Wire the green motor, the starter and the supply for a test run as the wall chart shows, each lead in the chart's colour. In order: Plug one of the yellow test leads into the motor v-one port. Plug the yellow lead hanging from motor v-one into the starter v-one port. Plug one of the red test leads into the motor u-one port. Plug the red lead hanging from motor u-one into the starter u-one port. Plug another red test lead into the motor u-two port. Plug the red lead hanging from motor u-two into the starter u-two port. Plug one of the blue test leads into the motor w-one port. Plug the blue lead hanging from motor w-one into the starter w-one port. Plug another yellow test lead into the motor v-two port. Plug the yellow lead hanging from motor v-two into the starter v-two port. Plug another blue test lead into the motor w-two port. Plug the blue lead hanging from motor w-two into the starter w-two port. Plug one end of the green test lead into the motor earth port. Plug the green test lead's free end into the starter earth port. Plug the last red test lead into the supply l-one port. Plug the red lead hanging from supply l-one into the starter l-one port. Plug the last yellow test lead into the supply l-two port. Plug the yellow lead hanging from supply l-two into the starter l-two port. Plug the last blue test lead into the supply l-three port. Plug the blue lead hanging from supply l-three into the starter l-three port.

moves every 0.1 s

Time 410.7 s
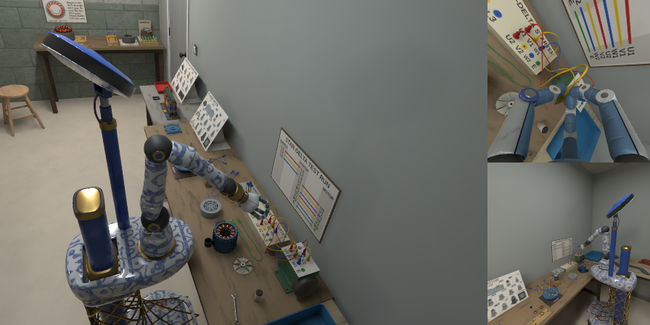C536 R558755506573567516558453434004t500487645i507506643m496507643e449664479

R505502522495498492500t500516492i487489491m513488490
R506506525498497492500e519502501
R507510526501496493500e525504497
R507513523504495496500t500518490i485489489m514488488
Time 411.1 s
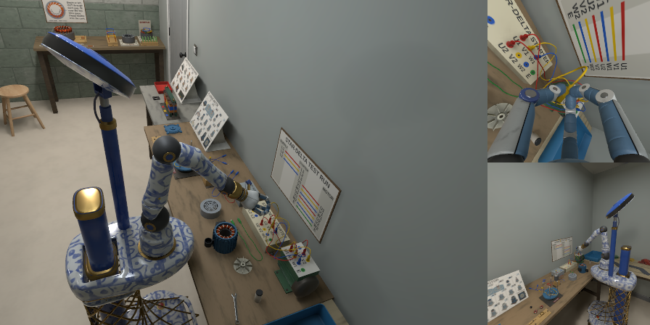C536 R560758514578561516556446437004t500487646i507506643m495507643e456665480

R505514519506494500500t500520488i482487486m517486485
R502515514507494502500i483488487m516487486
R502517510508494503500i483487486m517486485
R502518509509494504500t500517490i485489489m514488488
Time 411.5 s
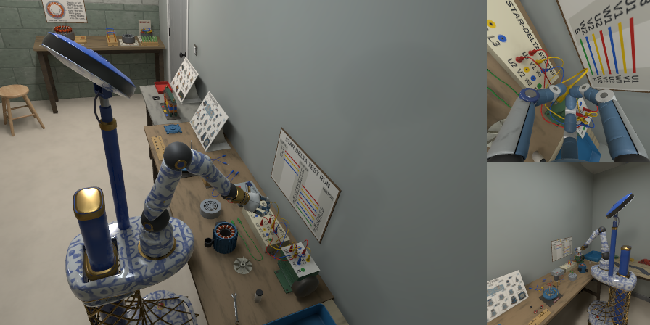C536 R562765521574560529562454437004t500487646i507506643m495507643e466667476

R503521509512493505500
R503525510515491506500t500520488i483487486m517486485
R505530512518489506500t500522487i480486484m519485483
R507534515522487504500t500523485i479485482m521484481
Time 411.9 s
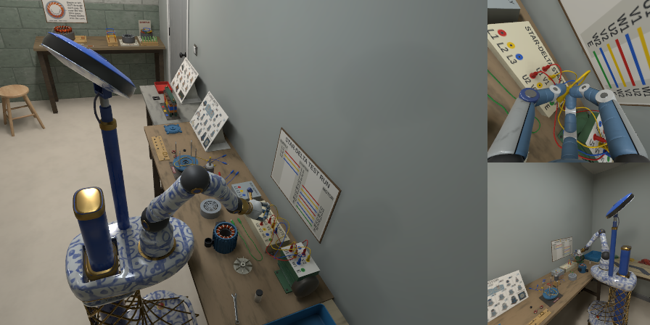C536 R564776526565557551573473437004t500487646i507506643m495507643e483677458

R509534517524488500500
R510530516524490494500
R510529515522493489500
R509534512518496489500
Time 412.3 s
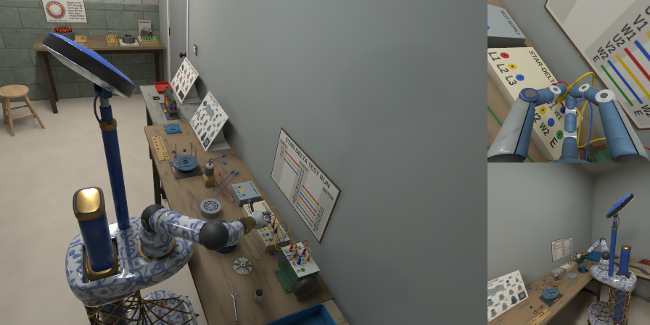C536 R568789533561531573579485440004t500487645i506506643m496507643e504713431

R506538508512498492500
R502536504506499495500
R500527502t500521487i481486484m519485483
Rt500515491i487489490m513488489
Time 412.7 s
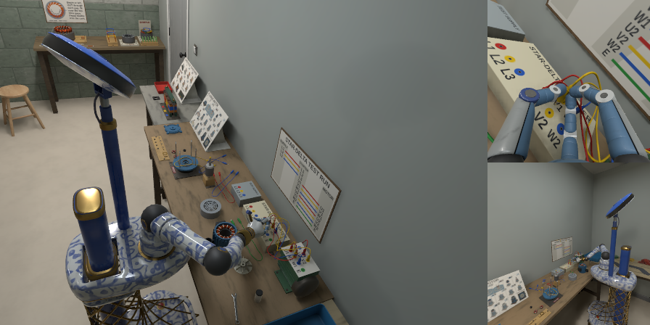C536 R569801535562521576579485440004t500487645i506506643m496507643e508739425

R499504500t500516492i486490490
hold
R500500500
Rt500517491
hold
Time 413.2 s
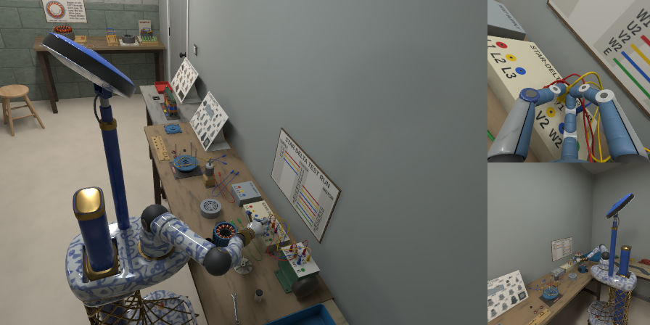C536 R569802535562522576579485440004t500487646i507506643m495507643e508740425

hold
R500506496499500503500
R499511494499500505500
R499510495499500504500
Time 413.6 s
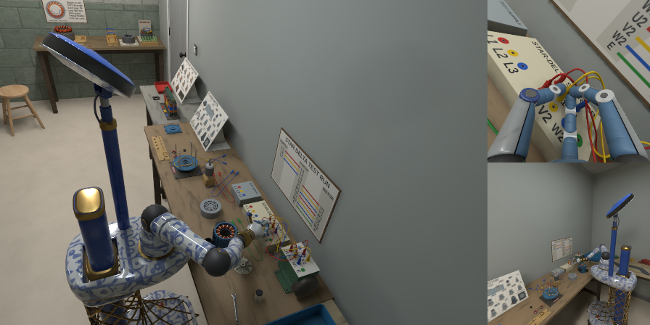C536 R569805533561525575579488440004t500487646i507506643m495507643e508740425

R500506498
hold
hold
hold
R500500500500500498500
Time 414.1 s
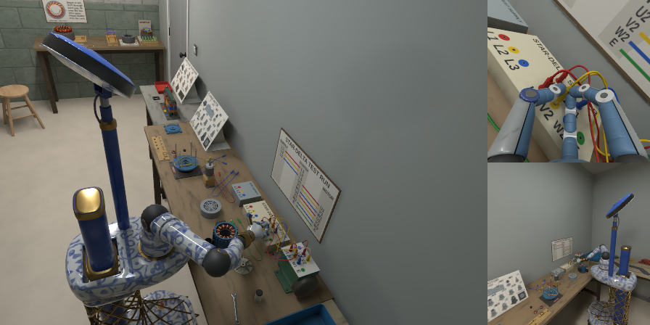C536 R569806533561526575579488440004t500487646i507506643m495507643e508741425

R500501499500499497500
R501502499
R502503500500500499500
R502503501
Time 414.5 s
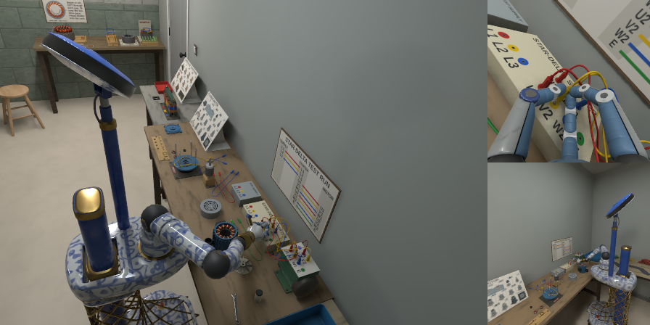C536 R569807533561524576579486441004t500487646i507506643m495507643e508743424

R501503500t500518490i485489489m515488488
R501503500t500520488i482487485m517486485
R501504500t500523486i479486482m520485482
Rt500524485i478485481m521484481
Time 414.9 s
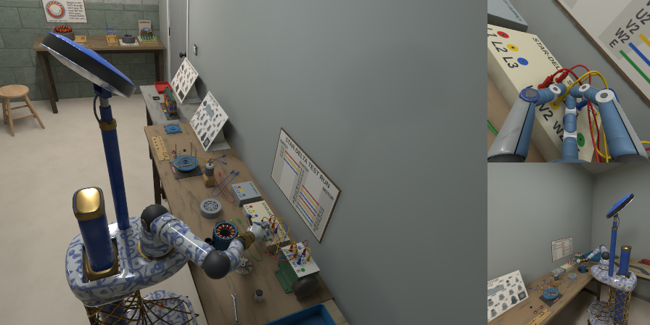C536 R569807533561523576579485441004t500487646i507507643m496507643e508743424

hold
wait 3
R499503497496500503500t500524485i476484480m522483480
R497503495493500505500t500525484i475483478m523482478
R495504494492500506500
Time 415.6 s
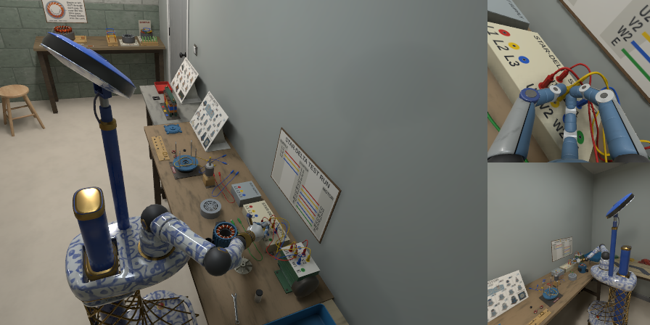C536 R569807532560528575580485441004t500487646i507506643m496507643e509738426

R496506495493500506500t500526483
R497507496495500504500
R498507497497500502500m523482477
R499509497498500502500
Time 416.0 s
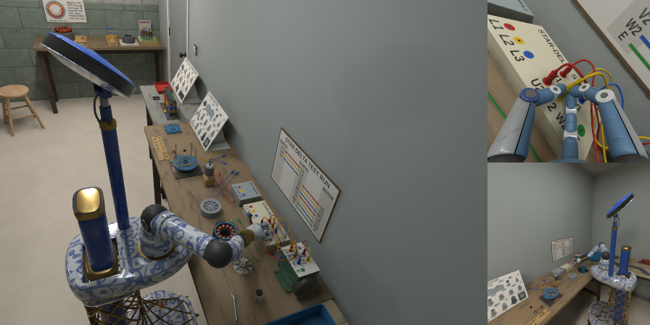C536 R568808531559535573580486442004t500487646i507506643m497507643e509732428

R499509498
hold
hold
Ri473483477
